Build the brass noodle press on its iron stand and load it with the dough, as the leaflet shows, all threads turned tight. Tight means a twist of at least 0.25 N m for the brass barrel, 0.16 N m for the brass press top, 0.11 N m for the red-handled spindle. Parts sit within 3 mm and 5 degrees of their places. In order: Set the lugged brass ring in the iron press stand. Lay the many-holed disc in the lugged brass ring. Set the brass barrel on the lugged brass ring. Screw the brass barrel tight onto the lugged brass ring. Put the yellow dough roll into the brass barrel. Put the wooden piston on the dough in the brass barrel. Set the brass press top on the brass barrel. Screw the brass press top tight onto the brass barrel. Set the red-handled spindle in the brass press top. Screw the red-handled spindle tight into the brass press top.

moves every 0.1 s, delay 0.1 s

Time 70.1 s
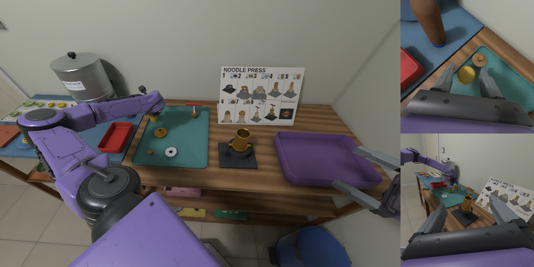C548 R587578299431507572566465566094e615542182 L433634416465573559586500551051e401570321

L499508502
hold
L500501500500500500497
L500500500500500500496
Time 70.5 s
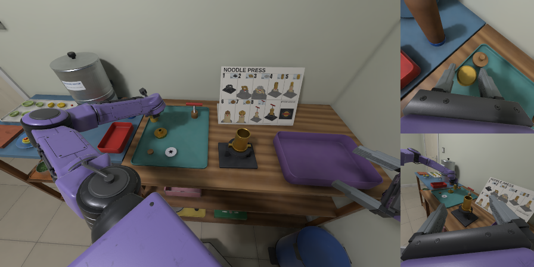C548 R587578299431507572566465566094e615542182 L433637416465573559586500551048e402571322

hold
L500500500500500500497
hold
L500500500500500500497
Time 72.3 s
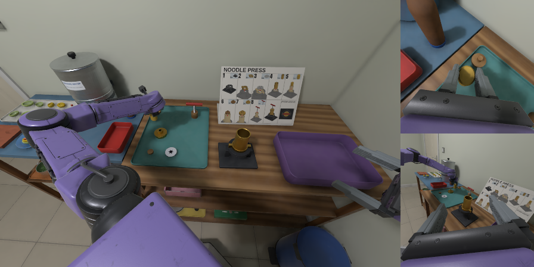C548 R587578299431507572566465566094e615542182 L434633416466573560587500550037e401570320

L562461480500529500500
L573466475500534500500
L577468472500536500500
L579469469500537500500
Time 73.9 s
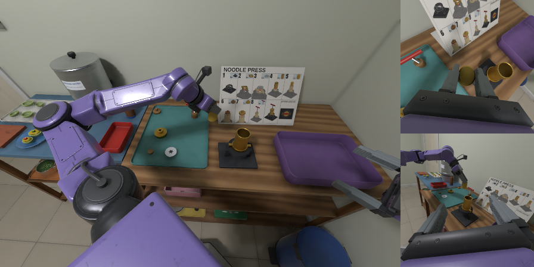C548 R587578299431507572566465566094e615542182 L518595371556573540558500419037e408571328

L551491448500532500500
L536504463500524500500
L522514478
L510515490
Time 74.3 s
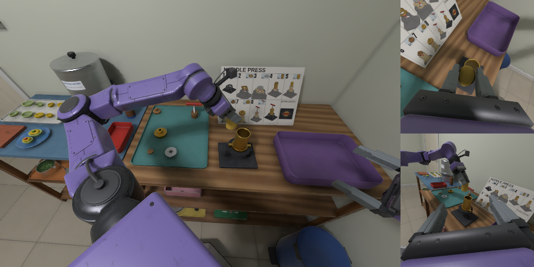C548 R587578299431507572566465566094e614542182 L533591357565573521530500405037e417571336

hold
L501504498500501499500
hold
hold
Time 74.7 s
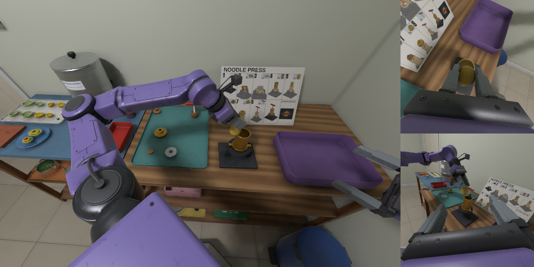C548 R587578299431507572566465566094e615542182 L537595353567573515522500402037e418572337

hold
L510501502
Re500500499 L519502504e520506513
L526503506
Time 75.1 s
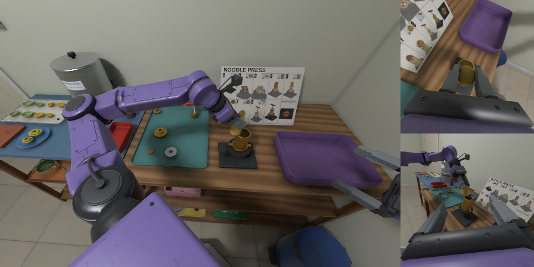C548 R587578299431507572566465566094e615542182 L538595353567572515521500402037e418572337

L526504506
L519504504
L511505502
L504506501
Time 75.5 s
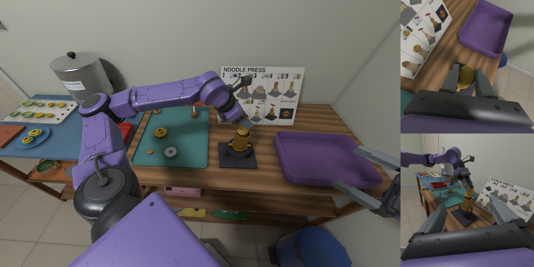C548 R587578299431507572566465566094e614542182 L545596355567573515521500402037e425574342

L501508500
L500513500
L500518500
L500521499
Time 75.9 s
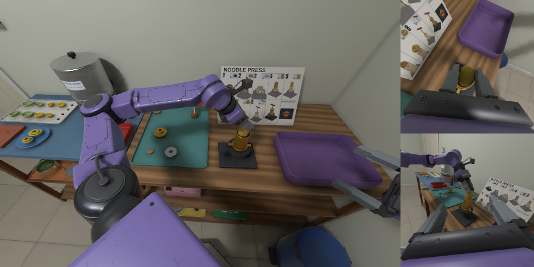C548 R587578299431507572566465566094e615542182 L546599355567572515521500402037e426574342

L500521499
L499518499
L499515500
L499510500
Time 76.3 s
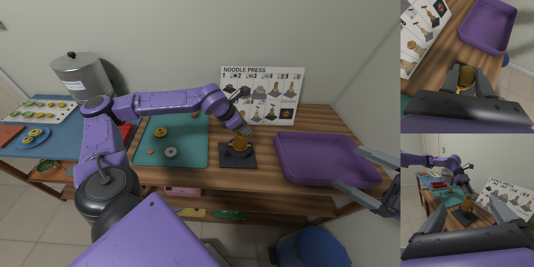C548 R587578299431507572566465566094e615542182 L546606355567572515521500402037e426575342

L500505500
hold
hold
hold
L500500500500500500517
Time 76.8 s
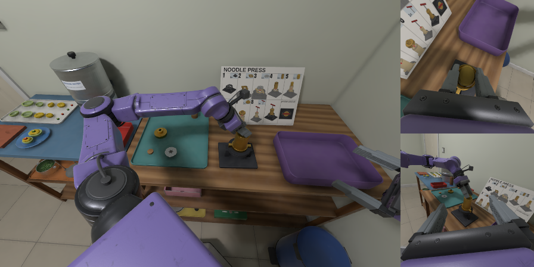C548 R587578299431507572566465566094e615542182 L546608355567572515521500402037e425576342

hold
hold
hold
hold
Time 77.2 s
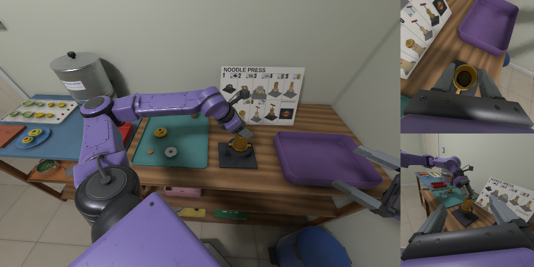C548 R587578299431507572566465566094e615542182 L546608355567572515521500402054e425576342

hold
L497488502500499500500
L492478506500497500500
L477475518500491500500
L460482530500484500500
L444494541500477500500
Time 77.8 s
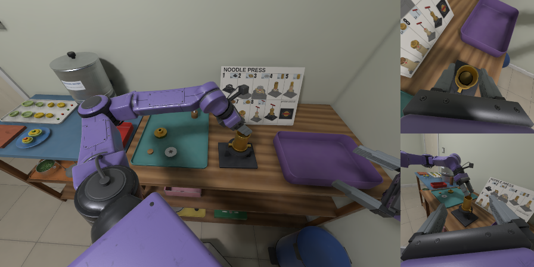C548 R587578299431507572566465566094e614542182 L544603357567572517524500403054e424574341

L434504548500474500492
L429512551500472500500
L428515553500471500500
L427517552500471500492e467491464
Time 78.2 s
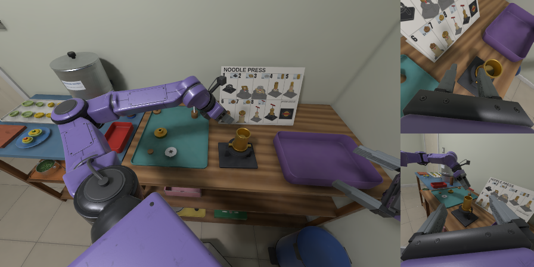C548 R587578299431507572566465566094e615542182 L526602370561572533548500412046e411572332

L427516552500471500500e473491468
L426517552500471501500e477490471
L425517551500471501500
L425518551500471501500
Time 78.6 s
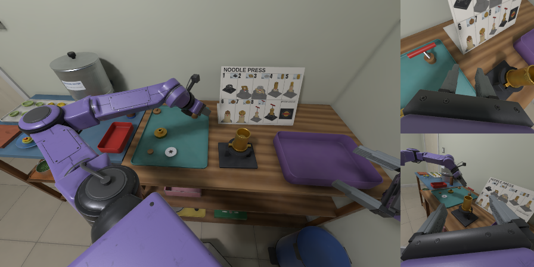C548 R587578299431507572566465566094e615542182 L503608386548572550572499431038e402569321

L425518551500471500500
L425519551500471500500
L425519550501471500500
L425519550501471501500e500499500
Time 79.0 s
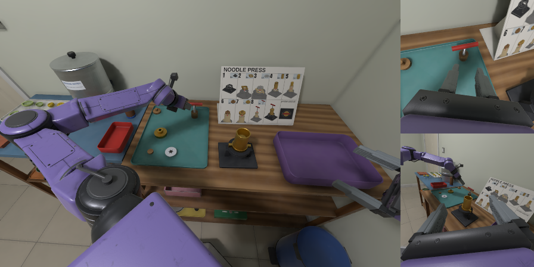C548 R587578299431507572566465566094e615542182 L483612400533573560588499452038e398568316

L426520549501471501500e502499503
L426520548500471501500e505500508
L427522547500471500500e508504513
L431524544500473500500e510504515
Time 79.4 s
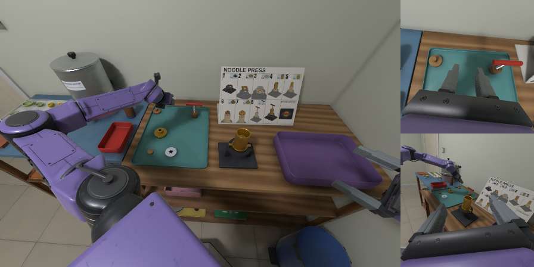C548 R587578299431507572566465566094e615542182 L457619417511572568599500485038e398568316

L439528539500476500500
L456530528500482501500
L474530517
L488522508501495501500
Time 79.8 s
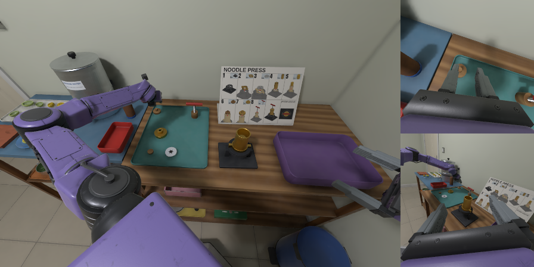C548 R587578299431507572566465566094e615542182 L437627430493573568599499511038e401570321

L496513503
hold
hold
hold
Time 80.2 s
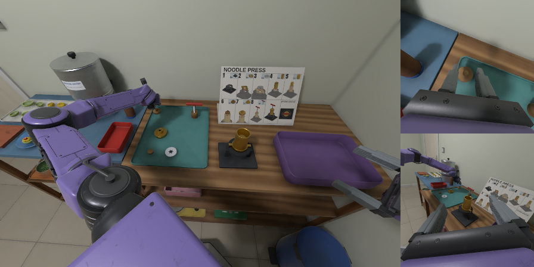C548 R587578299431507572566465566094e615542182 L434633432489572568599500516038e402571322

hold
L500506502
L500513504
L500521507
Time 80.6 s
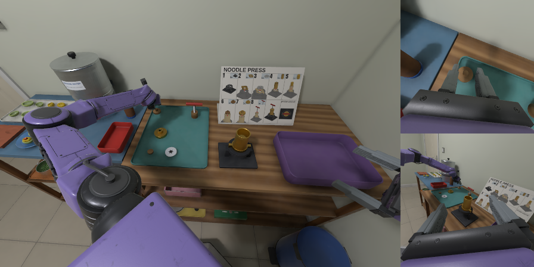C548 R587578299431507572566465566094e615542182 L434634432489572569599500516038e403571323

L500525508
L499523508
L499519506
L499511504
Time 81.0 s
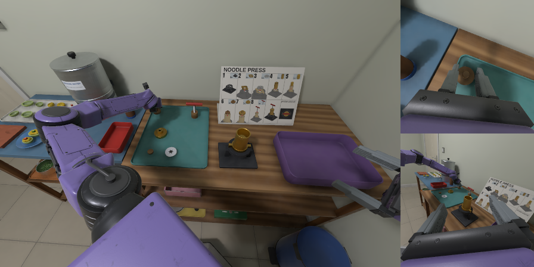C548 R587578299431507572566465566094e615542182 L434641434489572568599500516038e405572325

hold
hold
hold
L500500500500500500491
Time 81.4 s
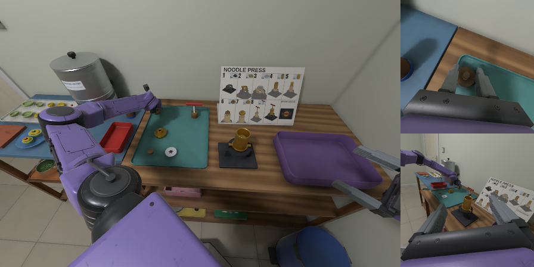C548 R587578299431507572566465566094e615542182 L434643435489572569599500516038e406573327

hold
L500500500500500500491
L500500500500500500491
L500500500500500500491
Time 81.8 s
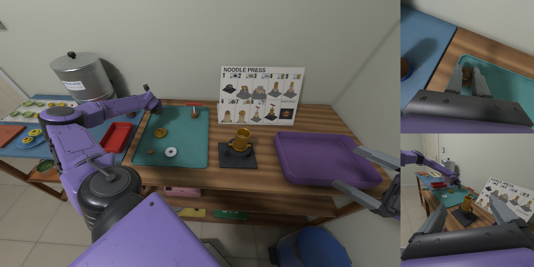C548 R587578299431507572566465566094e615542182 L434643435489572568599500516020e406573327

L500500500500500500491
L500500500500500500493
hold
L500500500500500500494
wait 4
L501489499
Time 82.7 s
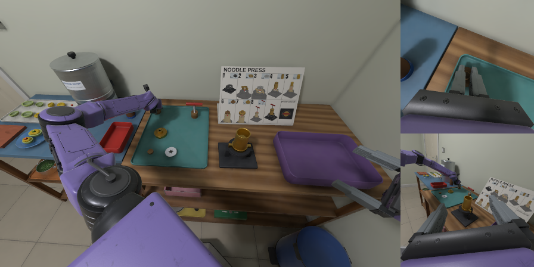C548 R587578299431507572566465566094e615542182 L434643435489572568599500516014e406573327

L504477498
L516464491500501500500
L529457483500503500500
L547459473500505500500
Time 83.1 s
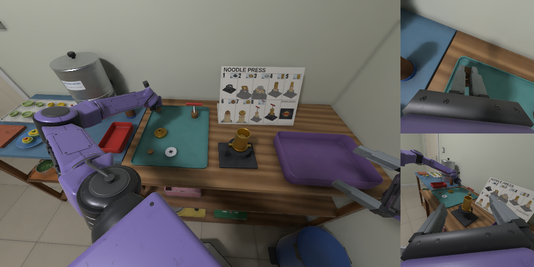C548 R587578299431507572566465566094e615542182 L436636434489572569599500515014e405572325

L559464465500507500500
L568469459500508500500
L571472456500508500500
L572473454499508500500
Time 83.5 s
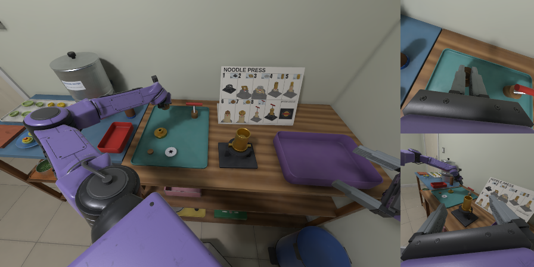C548 R587578299431507572566465566094e615542182 L454625424494572569600500508014e403571323

L572474452499508500500
L572474451500508500500
L571475449500509500500
L569475448500509500500
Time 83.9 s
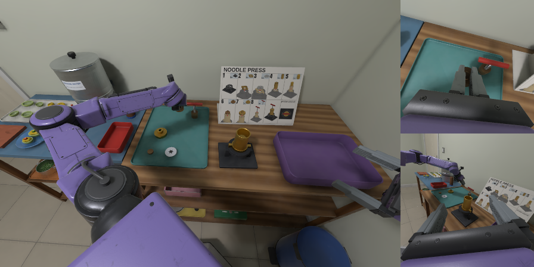C548 R587578299431507572566465566094e615542182 L476617409500572569600500500014e405572325

L568475446500509500500
L567476445500508500500
L566476443500508499500
Re500500499 L565476442499508499500e541506530
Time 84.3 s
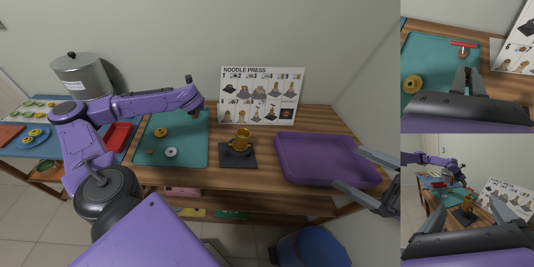C548 R587578299431507572566465566094e615542182 L497610393506572569600500491014e411573332

L564476441499509500500
L562478440499509500500
L561478439500508500500
L560478437500508500500
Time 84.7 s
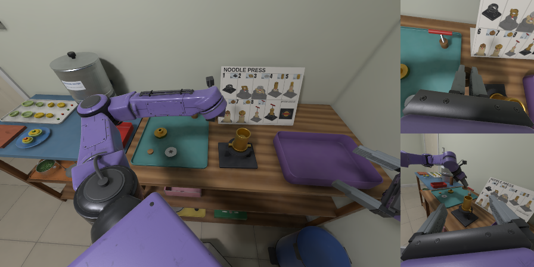C548 R587578299431507572566465566094e615542182 L516602375513572568598500482014e424574341

L559479436500508500500
L555485439500508500500
L549492444500508500500
L535505459
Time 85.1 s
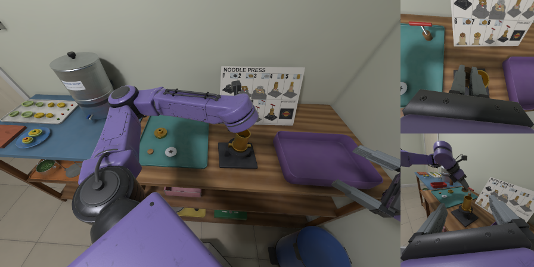C548 R587578299431507572566465566094e615542182 L534596356518572567597500474014e445571349

L521515475
L509516488e511510502
hold
L501505499
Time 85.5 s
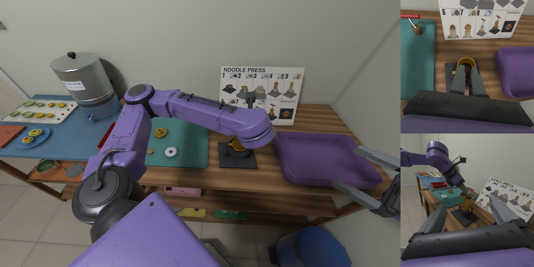C548 R587578299431507572566465566094e615542182 L542600348520572566595500470014e456570350

hold
hold
hold
L502502510
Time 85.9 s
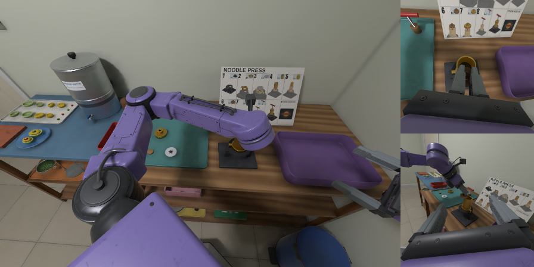C548 R587578299431507572566465566094e615542182 L542601348521572566595500470014e457572350

L505503519
L507504526
L507504526
L505505518
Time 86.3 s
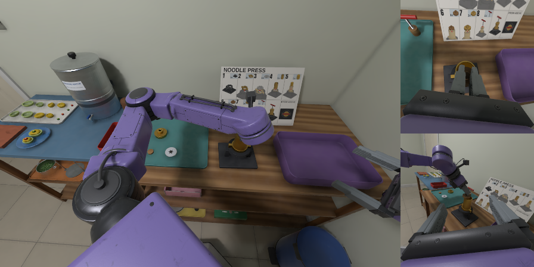C548 R587578299431507572566465566094e615542182 L543602353520573566595500470014e456573350

L503504510
L501504504
L500504501
L500505500
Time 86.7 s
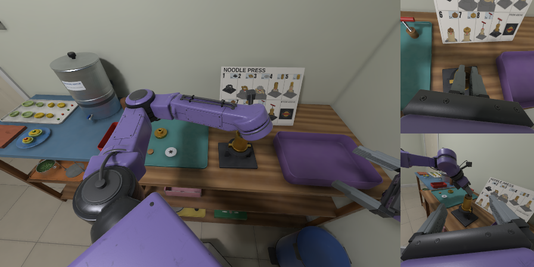C548 R587578299431507572566465566094e615542182 L544603357521572566595500470014e455575350

L500506500
L500507500
L500507500
hold
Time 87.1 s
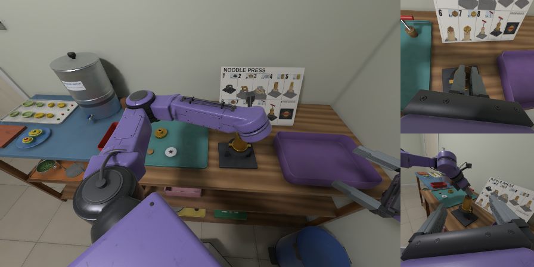C548 R587578299431507572566465566094e615542182 L544605357521572566595500470014e455575350

L500503500
hold
hold
hold
L500507500
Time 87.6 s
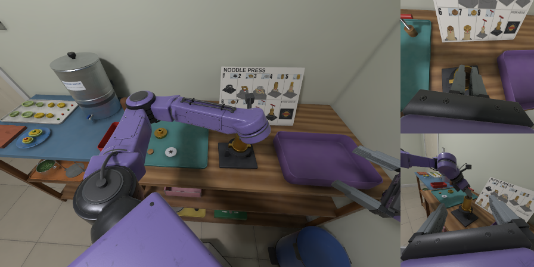C548 R587578299431507572566465566094e615542182 L544606357521572566595500470014e455576350

L500513500
L500517500
L500515500
L500511499
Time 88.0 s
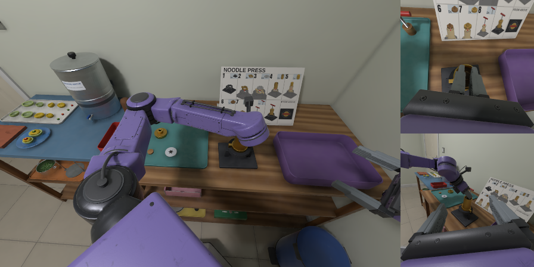C548 R587578299431507572566465566094e615542182 L544610357521572566595500470014e455577350

hold
hold
hold
hold
L500500500500500500510
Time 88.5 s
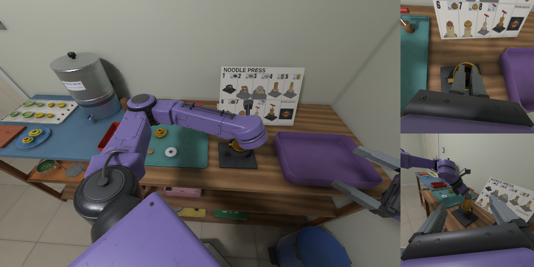C548 R587578299431507572566465566094e615542182 L544612356521572566595500470014e455579350

L500500500500500500505
hold
hold
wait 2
L499490500
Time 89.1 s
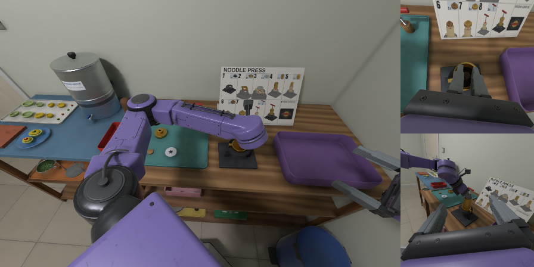C548 R587578299431507572566465566094e615542182 L544612356521572566595500470019e455579350

L498479501500500499500
L489468504498497497500
L476465509496493494500
L457477516493487490500
